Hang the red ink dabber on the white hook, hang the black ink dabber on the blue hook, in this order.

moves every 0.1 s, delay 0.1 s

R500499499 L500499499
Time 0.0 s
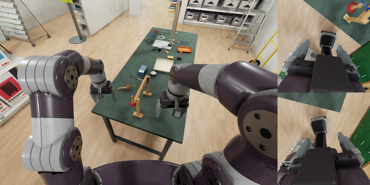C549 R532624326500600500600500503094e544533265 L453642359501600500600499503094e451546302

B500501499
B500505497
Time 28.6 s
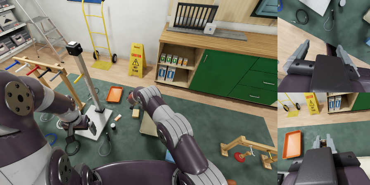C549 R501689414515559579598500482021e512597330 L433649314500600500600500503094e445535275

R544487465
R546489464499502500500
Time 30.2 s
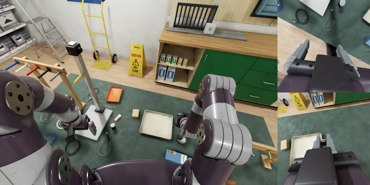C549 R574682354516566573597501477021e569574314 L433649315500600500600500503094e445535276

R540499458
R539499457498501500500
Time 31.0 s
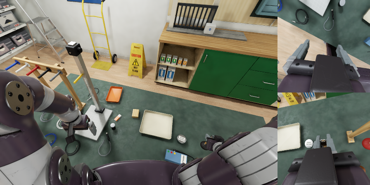C549 R604681317518569570597501474021e601571275 L433649315500600500600500503094e445536276

R534500453497502500500
R537499455497502500500
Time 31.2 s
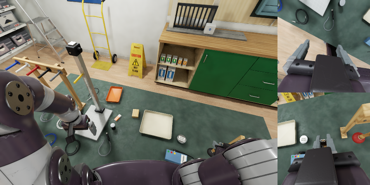C549 R611681308518570569596501474021e603570265 L433649315500600500600500503094e445536276

R540499459497501500500
R544499462497501501500
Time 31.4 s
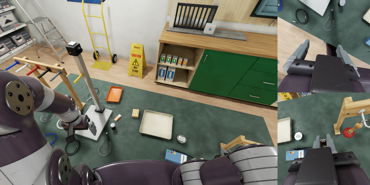C549 R619681298518571568596501473021e604570257 L433649315500600500600500503094e445536276

R548498466497502501500
R550497470497502500500
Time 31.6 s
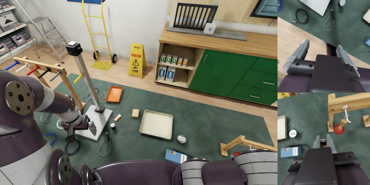C549 R628681291517573567596502472021e606570252 L433649315500600500600500503094e445536276

R552496475
R554496478498502499500
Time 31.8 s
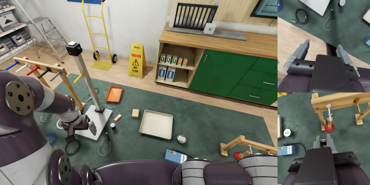C549 R638680285518574565596502472021e608571249 L433649315500600500600500503094e444536276

R555496481498502499500
R555496483498502500500
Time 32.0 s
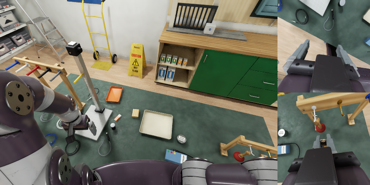C549 R650680280518574564596502471021e611574248 L433649315500600500600500503094e444536276

R555496483498502500500
R555495485498502499500
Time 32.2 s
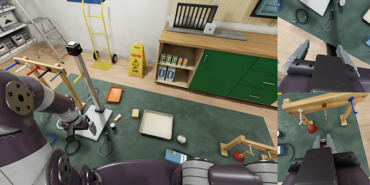C549 R661680276517575563595503470021e614579246 L433649315500600500600500503094e444536276

R551498492
R544501501499501499500
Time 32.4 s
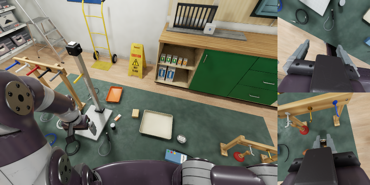C549 R675680273518576562595502470021e617584246 L433649315500600500600500503094e444536276

R529504511499501499500
R515505517
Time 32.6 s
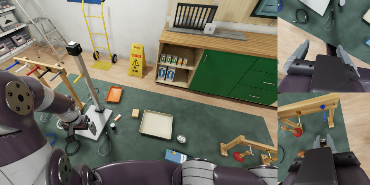C549 R680681273517577562595503470021e619590248 L433649315500600500600500503094e444536276

R505503514
hold
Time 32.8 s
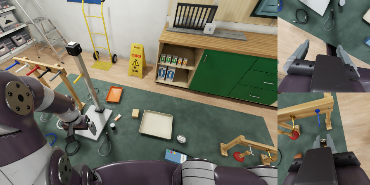C549 R682682277518577561595502469021e620591249 L433649315500600500600500503094e444536276

hold
hold
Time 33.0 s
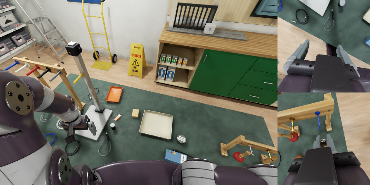C549 R683682277519577561595502469021e620591249 L433649315500600500600500503094e444536276

hold
hold
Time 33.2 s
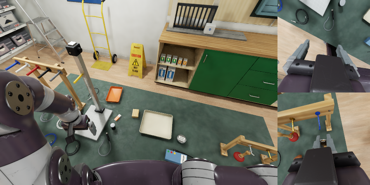C549 R683682277519577561595502469021e620591249 L433649315500600500600500503094e444536276

hold
R498498502
hold
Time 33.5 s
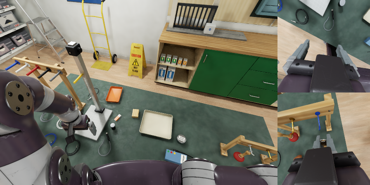C549 R683682277519577561595502469021e620591249 L433649315500600500600500503094e444536276

R498499501
hold
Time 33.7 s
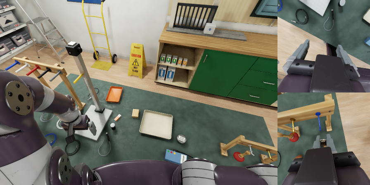C549 R683682278519577561595501469021e620591250 L433649315500600500600500503094e444536276

hold
R500497507
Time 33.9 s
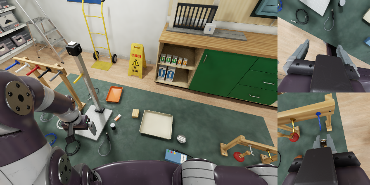C549 R683682278519577561595502469021e620591250 L433649315500600500600500503094e444536276

R500496514
R501497516499501499500
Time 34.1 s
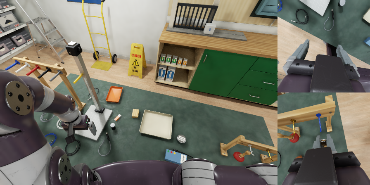C549 R683681281519577561595502469021e620590251 L433649315500600500600500503094e444536276

R502500514
R502503511
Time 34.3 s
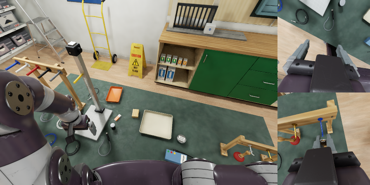C549 R683682284520577560595501468021e620590253 L433649315500600500600500503094e444536276

R502505508
R502505507501500500500
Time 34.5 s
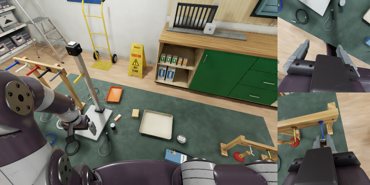C549 R684683285520577560595501468021e621592254 L433649315500600500600500503094e444536276

R501504507502500499500
R501503508506500498500
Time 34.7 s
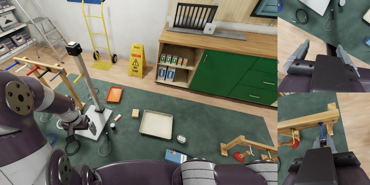C549 R684684287520576561595501468021e621593255 L433649315500600500600500503094e444536276

R502501508509500497500
R502500509512500496500
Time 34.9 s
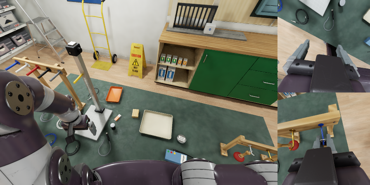C549 R685685289521572566595501468021e621596254 L433649315500600500600500503094e444536276

R502500510514500495500
R502500509512500496500
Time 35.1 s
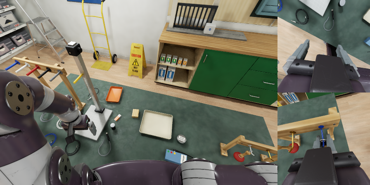C549 R686685291523564573595501469021e622599253 L433649315500600500600500503094e444536276

R501500506508500497500
R500499503504500498500
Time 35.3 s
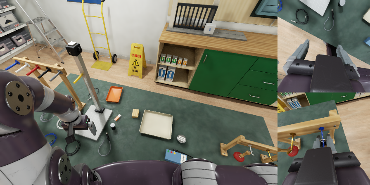C549 R686685293525559577595501469021e622602253 L433649315500600500600500503094e444536276

hold
hold
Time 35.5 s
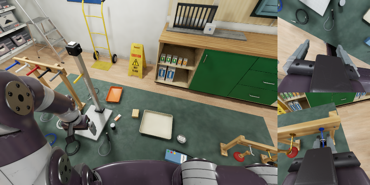C549 R686685293525558578595501469021e622602252 L433649315500600500600500503094e444536276

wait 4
R499500500500500500525
hold
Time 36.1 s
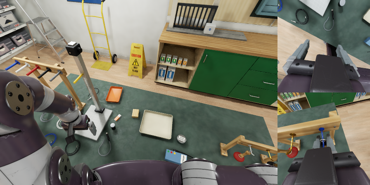C549 R686685293525558577595501469021e622602252 L433649315500600500600500503094e444536276

hold
R499498500
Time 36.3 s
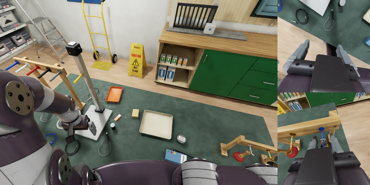C549 R686686293525558578595501469046e622603252 L433649315500600500600500503094e444536276

R497498496
R495497490
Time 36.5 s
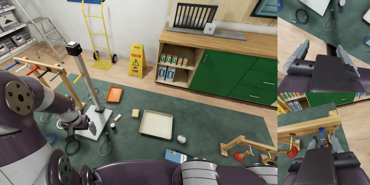C549 R686685293525558577595501469046e622602252 L433649315500600500600500503094e444536276

R494497485
R493497483
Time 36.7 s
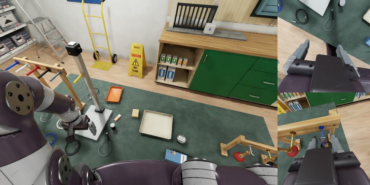C549 R685685290525558577595501469046e622601250 L433649315500600500600500503094e444536276

R493497480
R492497478
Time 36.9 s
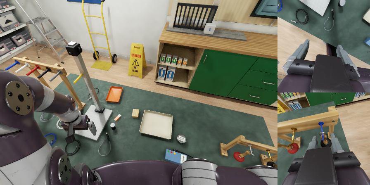C549 R684685286525558577595500468046e621600248 L433649315500600500600500503094e444536276

R489495472
R487491465
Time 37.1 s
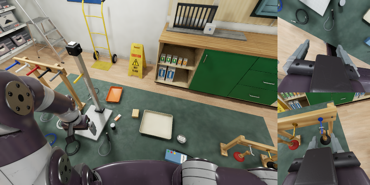C549 R683684281525558578595501468046e620599244 L433649315500600500600500503094e444536276

R486484463
R487478465
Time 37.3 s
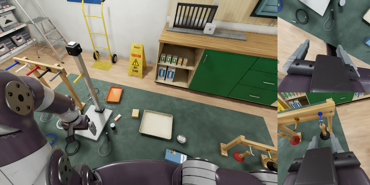C549 R680682273526558578595500468046e618596239 L433649315500600500600500503094e444536276

R490476472
R492480480
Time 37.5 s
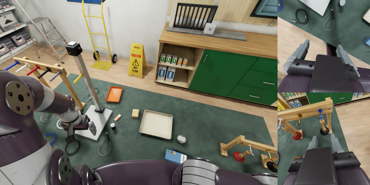C549 R678677266526558578595500468046e616592236 L433649315500600500600500503094e444536276

R495487489
R498494496
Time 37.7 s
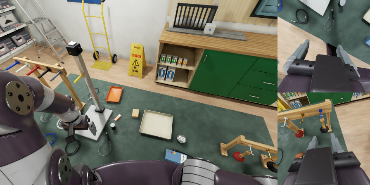C549 R676673262526558578595500468046e615590234 L433649315500600500600500503094e444536276

hold
hold
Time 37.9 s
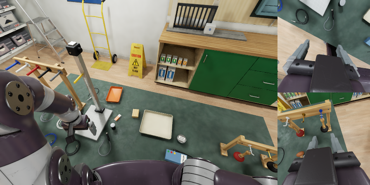C549 R676673262526558578595501468046e615590234 L433649315500600500600500503094e444536276

hold
hold
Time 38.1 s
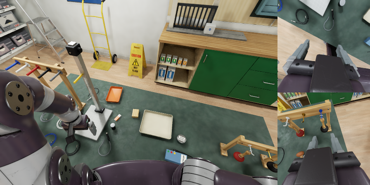C549 R676673262525558578595501469046e615590234 L433649315500600500600500503094e444536276

hold
hold
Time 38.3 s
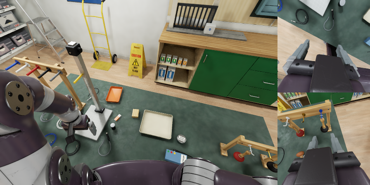C549 R676673262525558578595501469046e615590234 L433649315500600500600500503094e444536276

hold
hold
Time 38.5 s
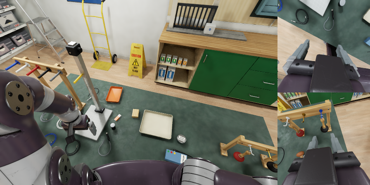C549 R676673262525558578595501469046e615590234 L433649315500600500600500503094e444536276

hold
hold
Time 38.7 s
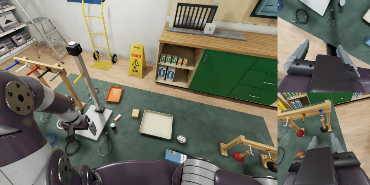C549 R676673262525558578595501469046e615590234 L433649315500600500600500503094e444536276

done
